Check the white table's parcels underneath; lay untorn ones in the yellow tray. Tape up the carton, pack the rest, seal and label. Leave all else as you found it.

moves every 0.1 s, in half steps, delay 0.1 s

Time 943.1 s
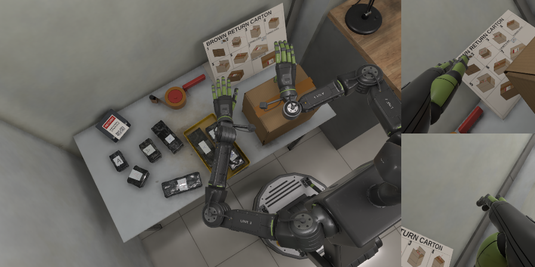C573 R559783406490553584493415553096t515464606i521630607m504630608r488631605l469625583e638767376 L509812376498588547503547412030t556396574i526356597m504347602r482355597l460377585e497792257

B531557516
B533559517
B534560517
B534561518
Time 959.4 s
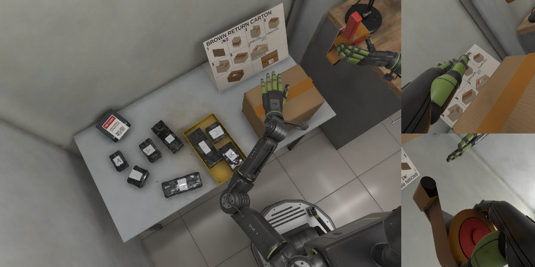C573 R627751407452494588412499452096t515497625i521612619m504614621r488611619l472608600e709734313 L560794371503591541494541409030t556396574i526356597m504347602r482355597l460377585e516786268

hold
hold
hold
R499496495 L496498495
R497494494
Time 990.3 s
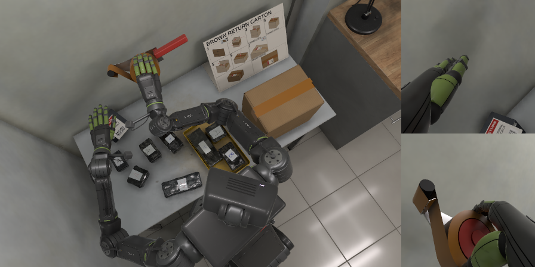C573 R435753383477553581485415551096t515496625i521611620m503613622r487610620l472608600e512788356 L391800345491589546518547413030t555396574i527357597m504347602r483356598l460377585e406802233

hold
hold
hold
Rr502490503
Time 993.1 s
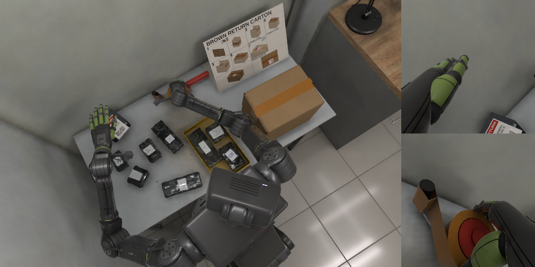C573 R452857404501600499475501597096t514496625i521611620m503613622r487610620l472608600e528810348 L392800345490589546517547413030t555396574i527357597m504347602r483356598l460377585e406801233

R499518502
R501510498
hold
R501498498
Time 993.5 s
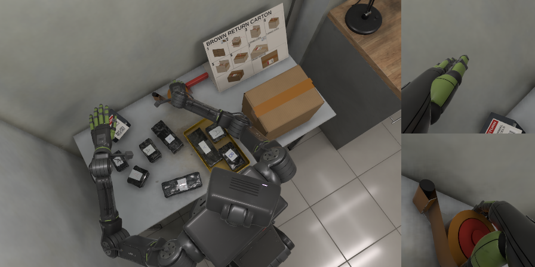C573 R451863405500600500475500597096t514496625i521611620m503613622r487610620l472608600e527811346 L392800345491588546517547413030t555396574i527357597m504347602r483356598l460377585e406801233

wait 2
R501500498t497522502i499494502m501491501r502493502
Rt499507502i500498501m500497501r501498501
Rt500499499i500501499m500501499r500501499l500501499
Rt500498499i500502499m500502499r500502499l500502498
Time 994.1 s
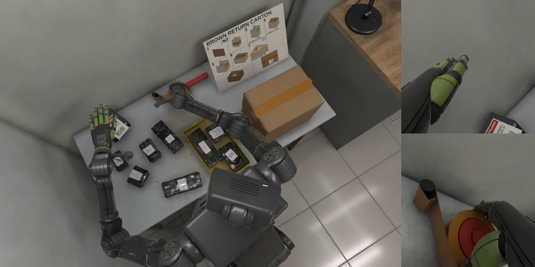C573 R451863405500600501475499597096t514495625i521612620m503613622r487611620l472608600e527811346 L392800345491588546517547413030t555396574i527357597m504347602r483356598l460377585e406801233

Ri500501499l500503498
Rm500501499l500503498
Rl499504497
Rt500494497m500499500r500504497l500504496
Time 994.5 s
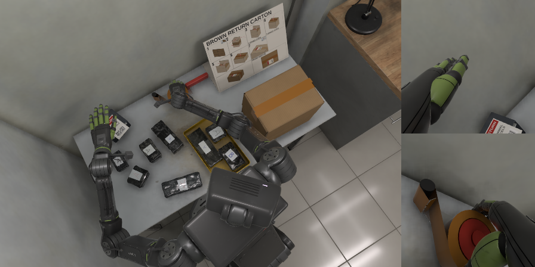C573 R451863405500600501475499597096t515493624i521614618m503615621r487613619l472609599e527811346 L392800345491588546517547413030t555396574i527357597m504347602r483356598l460377585e406801233

Rt500492497i500498502r500503497l500503497
Rt500491496r500502498
R503496499
R503488499m501500500
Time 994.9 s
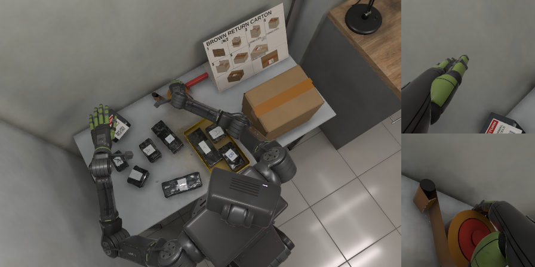C573 R451863405500600501475500597096t514486621i521614619m503615620r487616617l473610598e527811346 L392800345491588546517547413030t555396574i527357597m504347602r483356598l460377585e406801233

R502478497
R502460497i500499501
R503446495
R507436488m500499500
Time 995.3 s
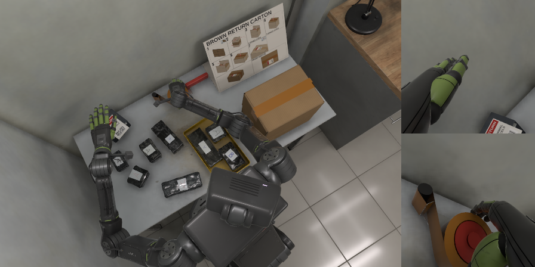C573 R451859405500600500475500597096t514483619i521612620m504615620r487616617l473610598e527810347 L392800345491589546517547413030t555396574i527357597m504347602r483356598l460377585e406801233

R513432482t501498499i500501499l499503498
R514442480
R510458483t500497499l499502499e510494511
R506478490t500498500i500501500
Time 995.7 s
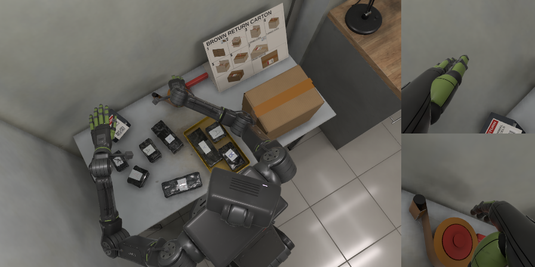C573 R453845402500600501475499597096t515482619i521613620m504614620r487616617l472612597e530810349 L392800345491588546517547413030t555396574i527357597m504347602r483356598l460377585e406801233

Rr501499500
hold
hold
hold
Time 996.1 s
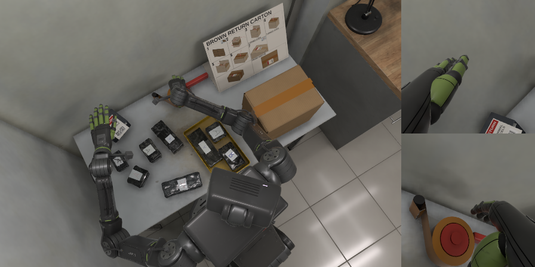C573 R454843401501600500475500597096t515480619i521614620m504614620r488615617l472612597e531809350 L392800345491589546517547413030t555396574i527357597m504347602r483356598l460377585e406802233

hold
R501498498
R499498497
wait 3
Re504492509
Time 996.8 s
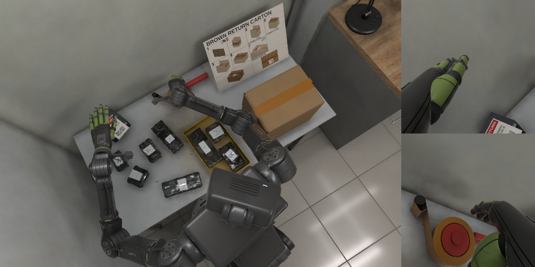C573 R453843401501600500475500597096t515480619i521614620m504614620r488615617l472612597e530809350 L392800345491588546517547413030t555396574i527357597m504347602r483356598l460377585e406802233

Re512478523
Re516468535
Re515462537
R501498498499500502500e515462534
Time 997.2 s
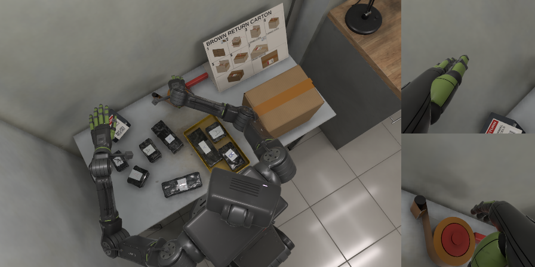C573 R453843401501600501475499597096t515480619i521614620m504614620r488615617l472612597e533805354 L392800345491588546517547413030t555396574i527357597m504347602r483356598l460377585e406802233

Re511458532
Re508458530
R501496498e504456528
Re504456525
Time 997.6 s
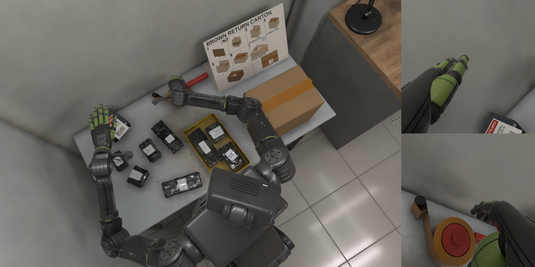C573 R453843401500600501475499597096t515480619i521614620m504614620r488615617l472612597e536797361 L392799345491588546517547413030t555396574i527357597m504347602r483356598l460377585e406801233

Re499466518
hold
hold
hold
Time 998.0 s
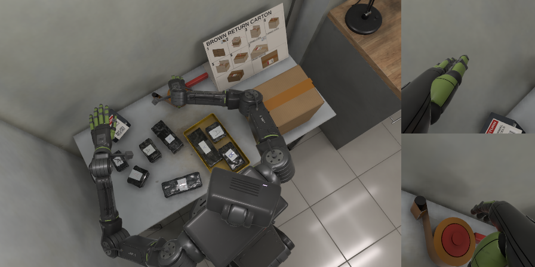C573 R453843401500600500475500597096t515480619i521614620m504614620r488615617l472612597e537790365 L392800345491588546517547413030t555396574i527357597m504347602r483356598l460377585e406801233

R507480488 L505490491502494489500
R514458476 L507484483503488479500
R522430462500500504500 L512474472505482464500
R527410451497502510500 L515466463505476452500
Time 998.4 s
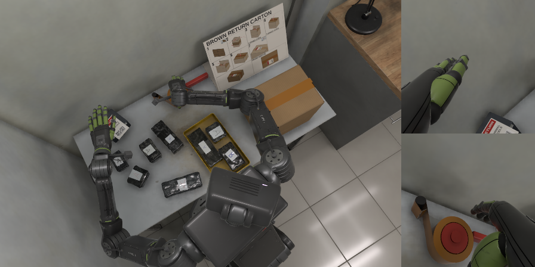C573 R455839398500600500475500597096t515480619i521614620m504614620r488615617l472612597e538789366 L393798343496588546525546415030t555396574i527357597m504347602r483356598l460377585e406802233

R528398452493506524500e546478516 L517464459506474446500
R527392458487510539500e557480513 L519468460506472446500
R525392461481514547500e560484508 L519476460505472445500
R524394463479514551500e559492502 L519482460505472445500
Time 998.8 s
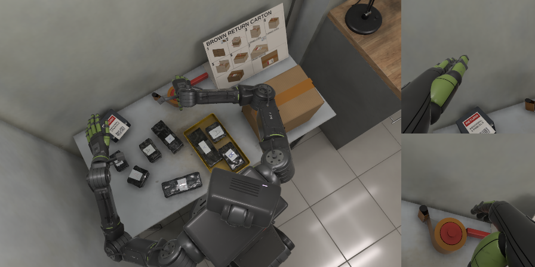C573 R459818388482598496479501598096t515480619i521614620m504614620r488615617l472612597e549785369 L397791335520583553557534425030t555396574i527357597m504347602r483356598l460377585e408806230

R522400462477514551500e559498498 L519488460508474444500
R523408460472512551500 L520492458508474444500
R522414459470512550500 L520496458505472445500
R522422459467510548500 L520500458505472445500
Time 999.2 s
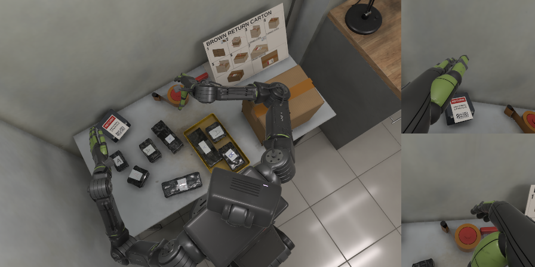C573 R463796380446582484488512599096t515480619i521614620m504614620r488615617l472612597e562784369 L402788327540566563580508441030t555396574i527357597m504347602r483356598l460377585e413811226

R519430460465508547500 L520508458508474444500
R519436460464508546500 L522516459508474444500
R520446458461508542500 L522518459506474446500
R519454460460506537500e541508482 L521518461505474447500
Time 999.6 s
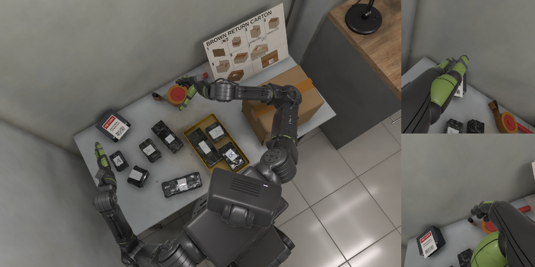C573 R466779371420552471488533594096t515480619i521614620m504614620r488615617l472612597e573786366 L407789318549543576587474458030t555396574i527357597m504347602r483356598l460377585e422819221

R512464468467504529500 L518514469504480458500
R508474479479502520500 L512510479502486473500
R504488489489500510500 L504504489501494487500
hold
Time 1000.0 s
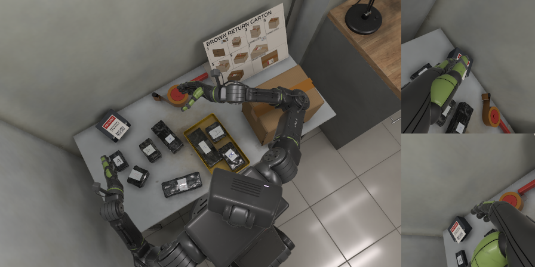C573 R469770364410525465482552584096t515480619i521614620m504614620r488615617l472612597e579788363 L410792312546525585581449471030t555396574i527357597m504347602r483356598l460377585e432825218

R499498497 L501500498
hold
hold
hold
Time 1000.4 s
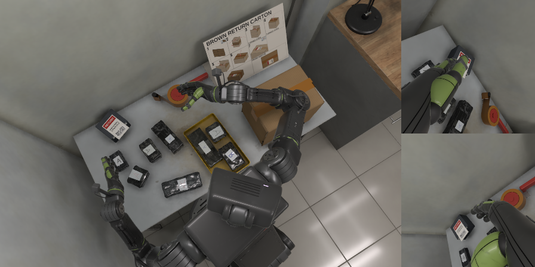C573 R469770364409524465482553583096t515480619i521614620m504614620r488615617l472612597e580788363 L410792312547524585580447471030t555396574i527357597m504347602r483356598l460377585e433825218

L499496497
L498496496
hold
hold
hold
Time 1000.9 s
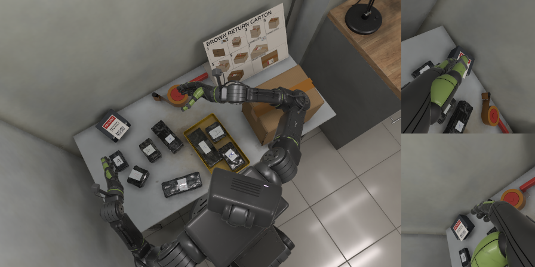C573 R469770364409524465482553583096t515480619i521614620m504614620r488615617l472612597e580788363 L410792312547524585580447471030t555396574i527357597m504347602r483356598l460377585e432825218

Rt505503501i500502499
Rt532523504i502510494m500507499r499503500
Rt557555494i503518489m500521495r498511496l498502499
Rt555584474i504521485m500531488r497517492l495502498
Rt519595456i504519484m500528485r496523485l490509490
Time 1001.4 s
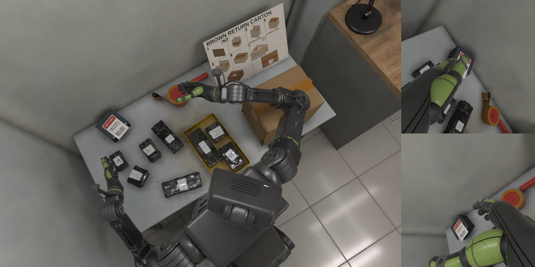C573 R469770364409524465482553583096t561514620i523627612m504629618r487622615l470613596e580788363 L410792312547524585580447471030t555396574i527357597m504347602r483356598l460377585e432825218

Rt488573460l491508492
Rt479540477m500507493r498511490
Rt484514493i501503497m500503496r499505494l497503496
Rt490505500l499502497
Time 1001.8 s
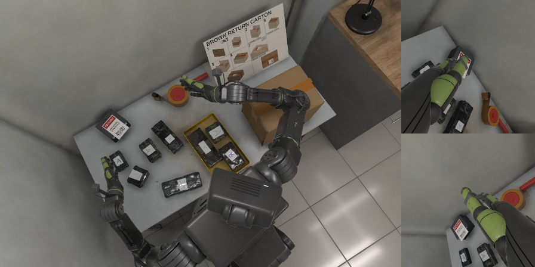C573 R469770364409524465482553583032t563600575i526642599m504652604r483643600l461621588e580788363 L410792312547524585580447471030t555396574i527357597m504347602r483356598l460377585e432825218

Rt494503500l499502497 Le491496488
Ri500501498 Le471480462
Le455466443
Rt501500500 Le452456439
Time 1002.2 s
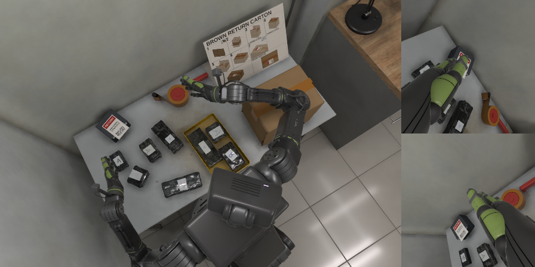C573 R469770364409524465482553583029t556604575i527643597m504653602r483645597l461620589e580788363 L410792312547524585580448471030t555396574i527357597m504347602r483356598l460377585e429823214

Ri500501498 L500500496e453450442
Le453446446
Le456442453
Rt499501500 Le458438457
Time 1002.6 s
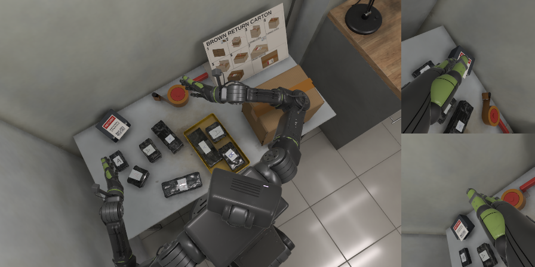C573 R469770363409524465482553583029t557603575i527641600m504653602r483645597l461620589e580788363 L410792312547524585580448471030t555396574i527357597m504347602r483356598l460377585e419812201

L501498498e461434463
Le464434467
Rt496501500 Le469438474
Rt495502500 Le480460486
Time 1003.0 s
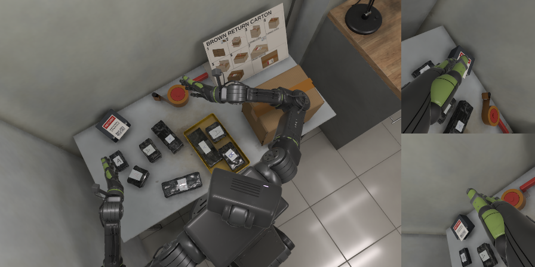C573 R469770363409524465482553583029t557603574i527641600m504653602r483645597l461620589e580788363 L410792312547524585580448471030t555396574i527357597m504347602r483356598l460377585e410798193

Rt500501500
Rt501500500
Rt501499500
Rt498501500
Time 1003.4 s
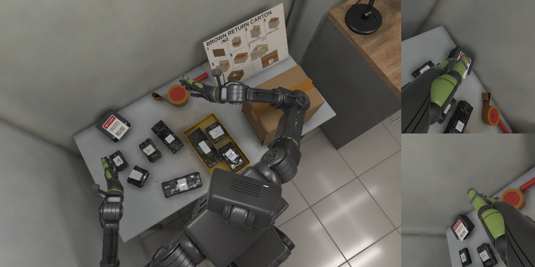C573 R469770363409524465482553583028t556604574i527641600m504653602r483645597l461620589e580788363 L410792312547524585580448471030t555396574i527357597m504347602r483356598l460377585e408793191

Rt501500500
Rt501500500 B498496499
Rt501499500 B494490497
B490482495
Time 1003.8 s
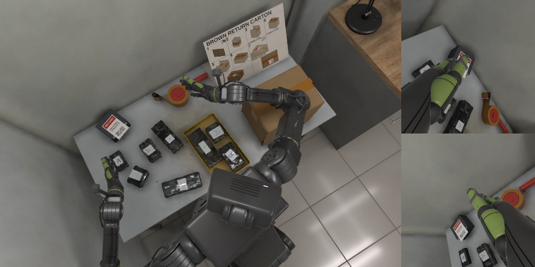C573 R469770364409524465482553583028t556604574i527641600m504653602r483645597l461620588e580788363 L411793312547524585580447470030t555396574i527357597m504347602r483356598l460377585e408793191

B486475493
Rt500501500 B482468491
B478463488
B475457487
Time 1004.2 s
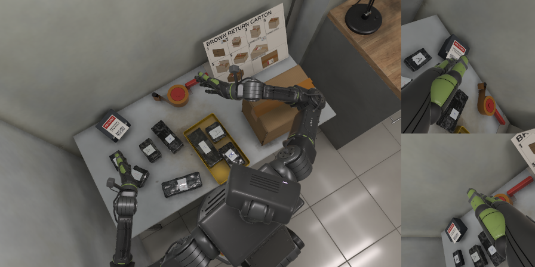C573 R486770368409524467484553584028t556604574i527641600m504653602r483645597l461621588e595788363 L426792317549524584579448469030t555396574i527357597m504347602r483356598l460377585e419793196

Rt500499500 B472452486
Rt501500500 B470448485
Rt500500501 B468445483
B466442483
